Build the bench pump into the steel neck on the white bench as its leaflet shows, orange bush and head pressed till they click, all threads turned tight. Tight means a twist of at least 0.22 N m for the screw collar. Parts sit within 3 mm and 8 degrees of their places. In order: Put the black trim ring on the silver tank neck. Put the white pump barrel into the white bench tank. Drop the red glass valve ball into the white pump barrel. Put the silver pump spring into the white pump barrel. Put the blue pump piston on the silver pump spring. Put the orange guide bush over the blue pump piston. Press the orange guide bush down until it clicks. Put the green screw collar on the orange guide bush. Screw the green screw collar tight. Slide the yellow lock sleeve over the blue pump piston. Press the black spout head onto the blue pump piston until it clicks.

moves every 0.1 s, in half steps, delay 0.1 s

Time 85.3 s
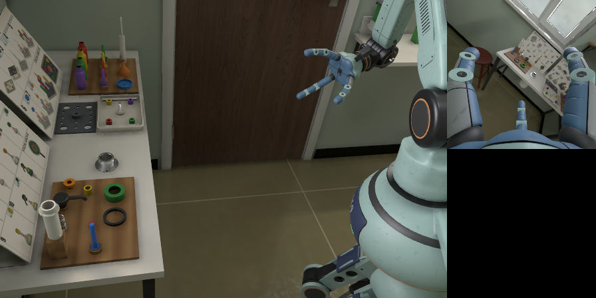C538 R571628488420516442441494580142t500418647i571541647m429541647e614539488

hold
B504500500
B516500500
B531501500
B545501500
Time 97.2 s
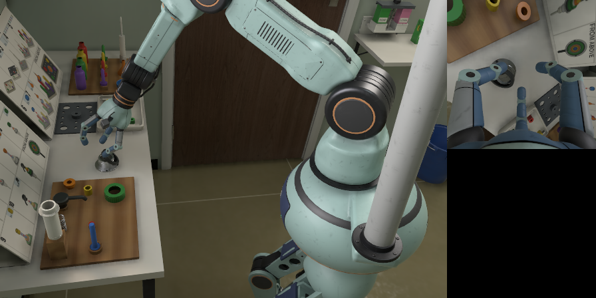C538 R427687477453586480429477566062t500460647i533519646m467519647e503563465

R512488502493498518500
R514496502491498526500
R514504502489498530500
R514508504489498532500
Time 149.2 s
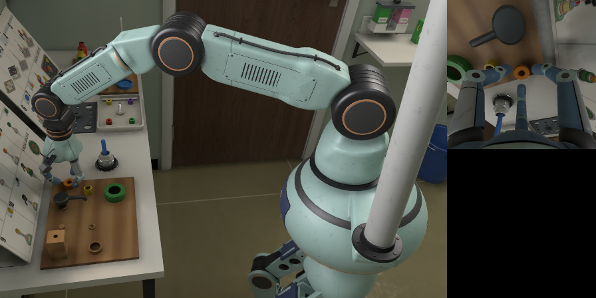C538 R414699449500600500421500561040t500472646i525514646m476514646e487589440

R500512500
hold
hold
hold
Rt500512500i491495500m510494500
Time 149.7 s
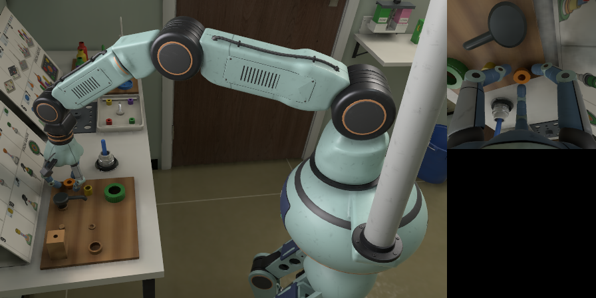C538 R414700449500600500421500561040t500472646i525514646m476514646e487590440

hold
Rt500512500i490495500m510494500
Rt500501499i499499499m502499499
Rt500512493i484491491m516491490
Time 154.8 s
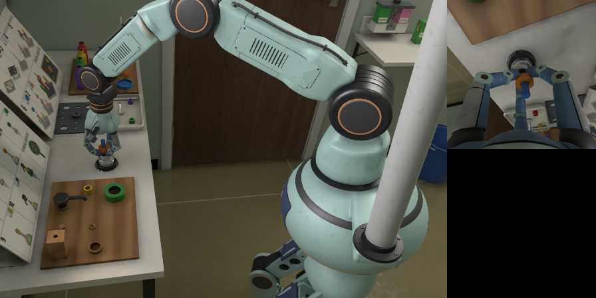C538 R432694477499600500417499556016t500487643i517508644m485506644e494574456

R502540498
R502542498
R502546498
hold
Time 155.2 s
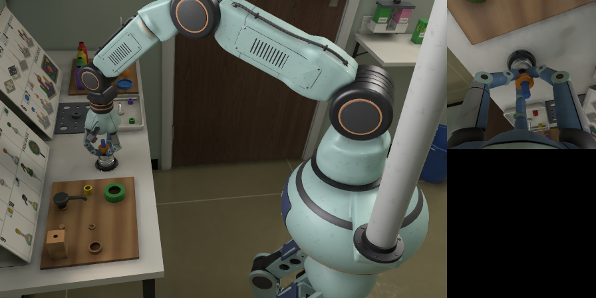C538 R432694477499600501417498556016t500487643i516509644m485507644e494575456

hold
hold
hold
hold
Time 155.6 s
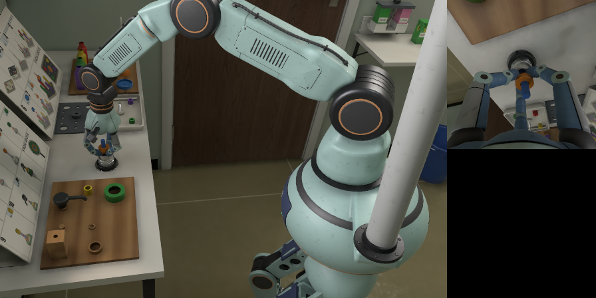C538 R432694477499600501417498556016t500487643i516509644m485507644e494575456

hold
hold
hold
hold
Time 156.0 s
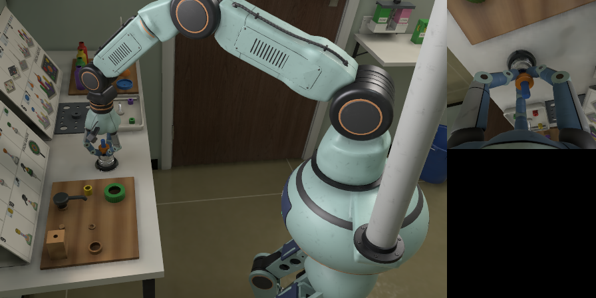C538 R432694477499600501417498556016t500487643i516509644m485507644e494575456

hold
hold
hold
hold
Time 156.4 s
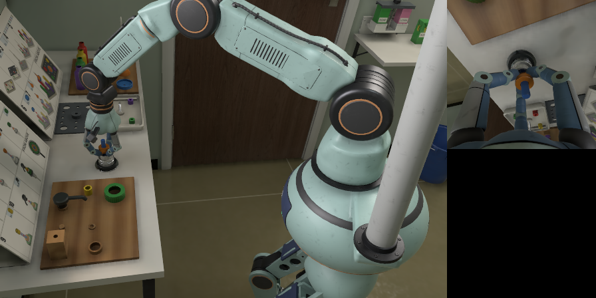C538 R432694477499600501417498556016t500487643i516509644m485507644e494575456

hold
hold
hold
hold
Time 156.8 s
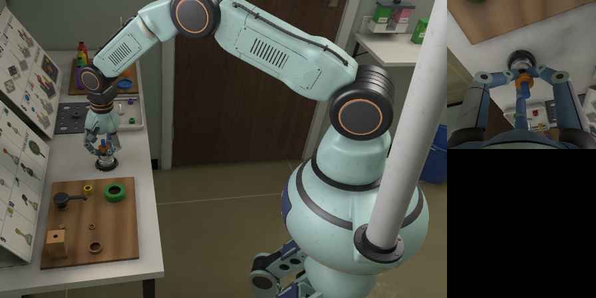C538 R432694477499600501417498556016t500487643i516509644m485507644e494575456

hold
hold
hold
hold
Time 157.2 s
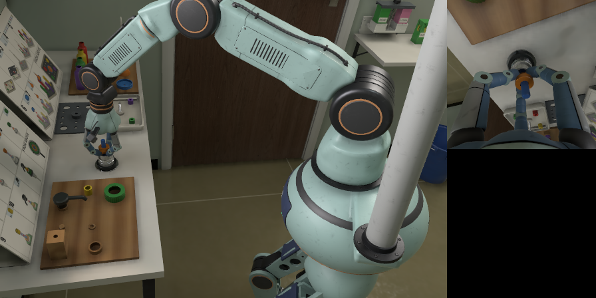C538 R432694477499600501417498556016t500487643i516509644m485507644e494575456

hold
hold
hold
hold
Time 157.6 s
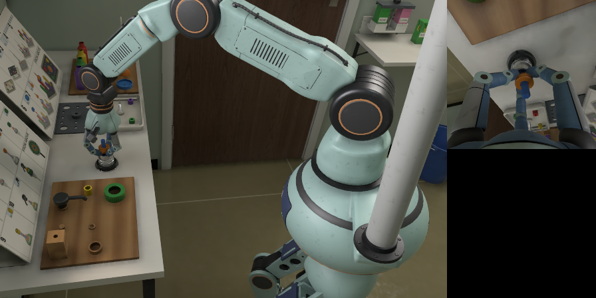C538 R432694477499600501417498556016t500487643i516509644m485507644e494575456

hold
hold
hold
hold
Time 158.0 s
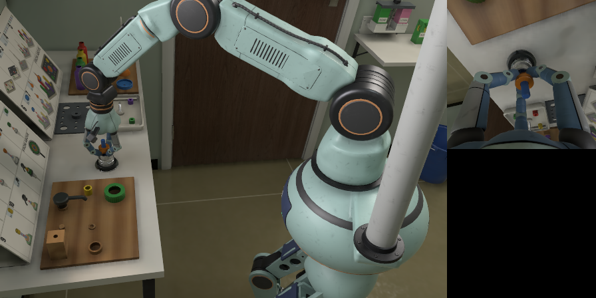C538 R432694477499600501417498556016t500487643i516509644m485507644e494575456

hold
hold
hold
hold
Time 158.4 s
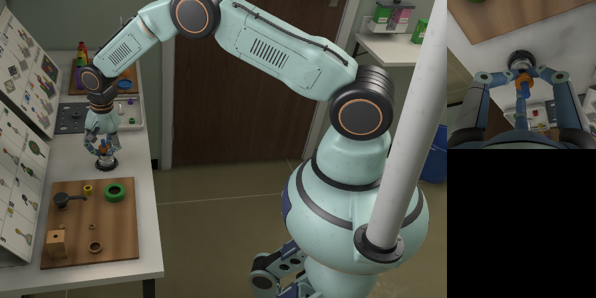C538 R432694477499600501417498556016t500487643i516509644m485507644e494575456

hold
hold
hold
hold
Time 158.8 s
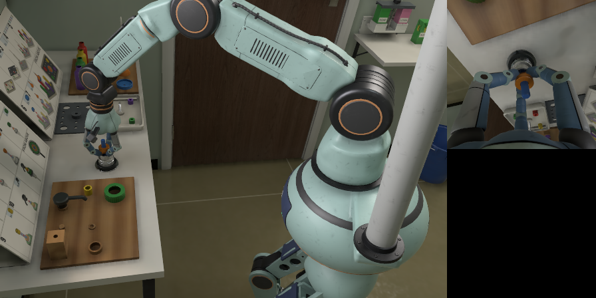C538 R432694477499600501417498556016t500487643i516509644m485507644e494575456

hold
hold
hold
R502528498t500530478i460478463m539479462
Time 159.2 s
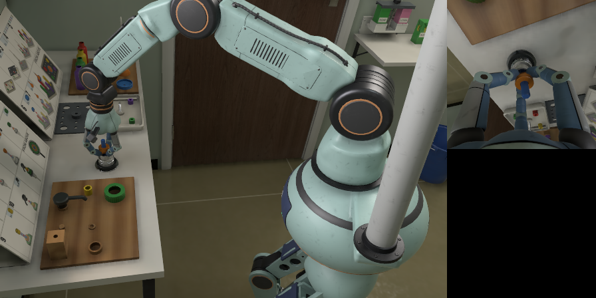C538 R432694477499600501417498556016t500487643i516509644m485507644e494575456

R502512498t500519488i471484479m528485479
R502502498t500498500i493497497m505498497
R502496498t500485503i508505502m491507502
R500496498t500483504i510507503m489509503
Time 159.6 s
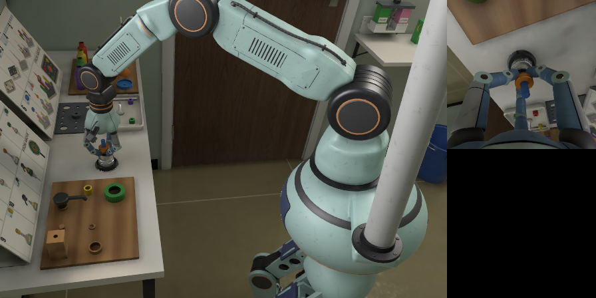C538 R432694477500600500417500556017t500486643i517508644m485506644e495574456

Rt500485503i511508503m488510503
R500500500t500495501i505504501m494504501
Rt500501500i501501500m499501500
R502494500t500502500i499499500m501499500
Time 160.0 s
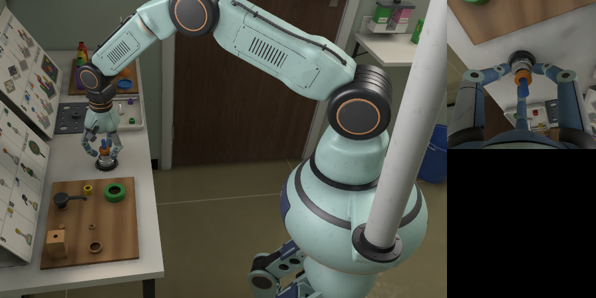C538 R432693477500600500417500556045t500469647i526516647m474516647e495573456

R500488500t500501500
R500482500
R500478500
R500480500
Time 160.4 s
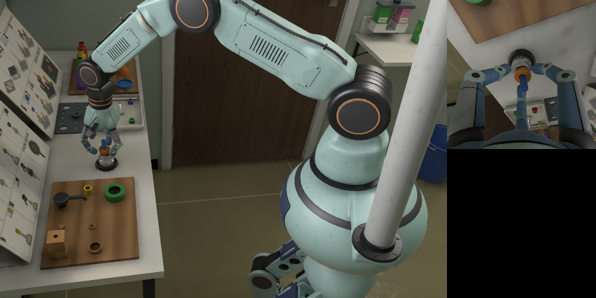C538 R432690477500600500417500556043t500471647i526515647m475515647e496570456

R498486500
hold
hold
R502502500
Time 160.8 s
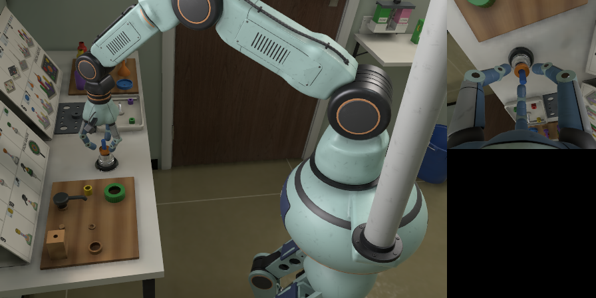C538 R432687477500600500417500556042t500471647i526515647m475515647e496569455

hold
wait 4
Rt500506500i494497500m506497500
Rt500512500i489494500m511494500
Rt500512500i489494500m511494500
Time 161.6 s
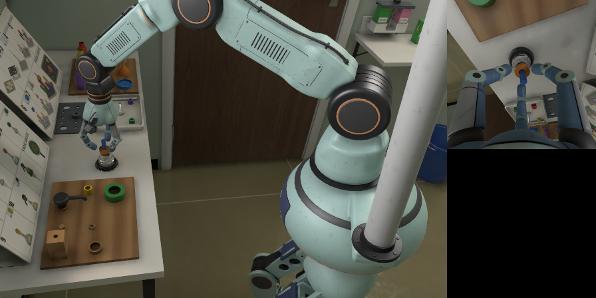C538 R432687477500600500417500556032t500477647i521512647m479512647e496569456

Rt500504499i496498499m503498499
Rt500512495i485491492m515491492
Rt500504500i496497500m504497500
Rt500512494i485491491m516491491
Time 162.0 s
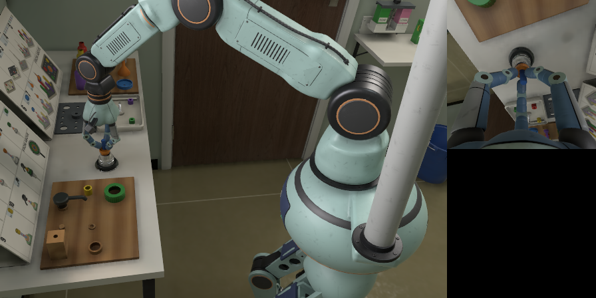C538 R432687477500600500417500556009t500488644i511505645m488506645e496569456

Rt500522485i470484475m530484475
Rt500531474i461479457m539479457
Rt500529476i462480459m537479459
Rm537479460
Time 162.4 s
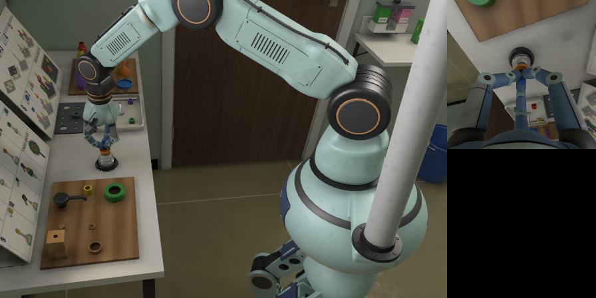C538 R432687477500600500417500556004t500492642i511501643m491505643e496569456

R502502498t500527478i461484461
hold
Rm536477460
R502502500
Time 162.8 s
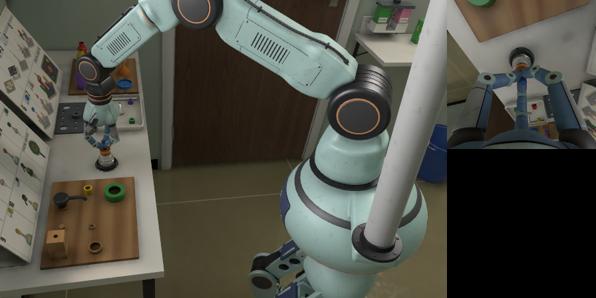C538 R432687477500600500417500556004t500492642i511501643m491506643e496569455

R504502498t500527479i460486461
hold
hold
hold
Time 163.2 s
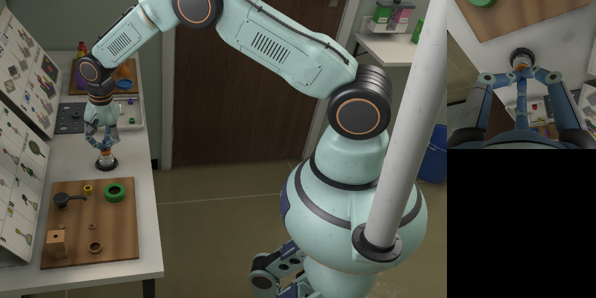C538 R432688477500600500417500556004t500492642i511501643m491506643e496569455

Ri459486460m536477459
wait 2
R502502500
R504502498500500502500i459487460m536476459
R504500498500500504500
R504500500
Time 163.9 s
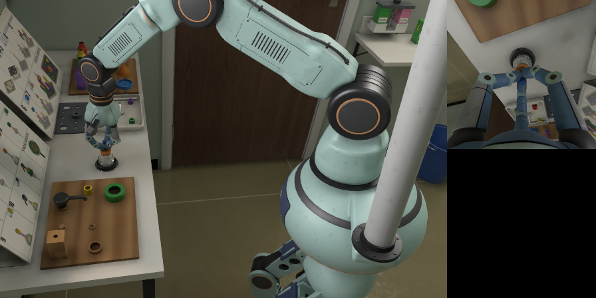C538 R433688477498600500417498556004t500492642i511501643m491506643e497568455

R502500500
R502500500500500500500i458488459m536476458
hold
Rt501526480
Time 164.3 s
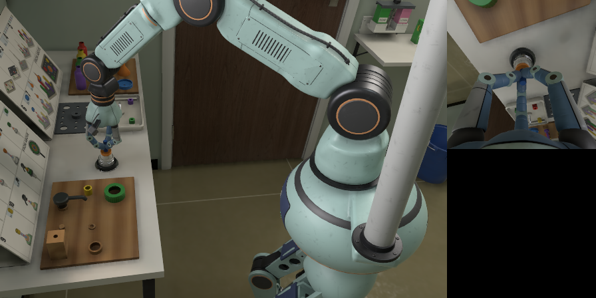C538 R433688477497600501417497556004t500492642i510502643m490506643e497567455

hold
hold
R500500500t500514491i474491482m522485482
R498500500500500498500t500501500i499500500m501500500
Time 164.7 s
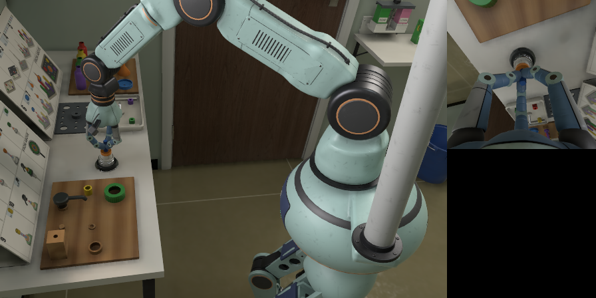C538 R433688477497600500417497556004t500492642i511502643m490505643e497567455

R498502500498500496500t500499500i501501500m499501500
R496502500
R496504502500500498500t500500499
R498504502500500498500
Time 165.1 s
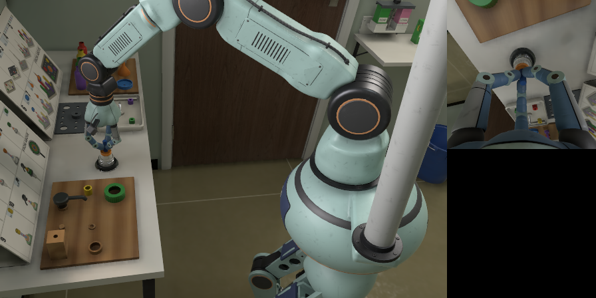C538 R433688477499600500417499556009t500490643i513503644m488507644e496569456

R500508500m501499500
R500512500m502499500
R500516500i498500499m502498499
R500516500
